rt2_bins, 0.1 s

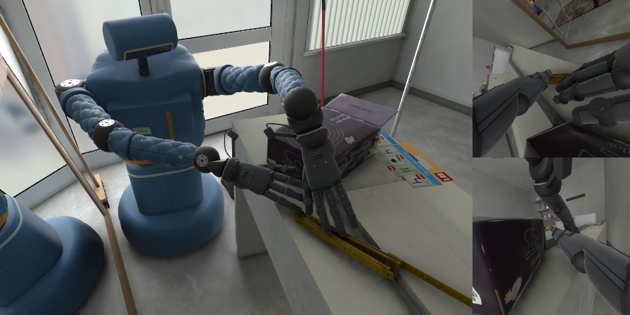R 747 326 755, 2 81 -58, 90 24 36, 28, tips 58 103 74, 33 143 96, 6 153 101, -22 144 96. L 845 383 795, -9 48 -87, -95 23 22, 29, tips 58 -103 74, 33 -144 96, 6 -153 101, -22 -144 97. Camera 1303 61 1264, -80 19 -57, 25 97 -2

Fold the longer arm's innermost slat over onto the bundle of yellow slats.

0 128 128 128 128 128 128 180 128 128 128 128 128 128 128 128 128 128 128 129 128 128 128 132 128 128 182 128 128 128 128 128 128 128 128 128 128 128 128
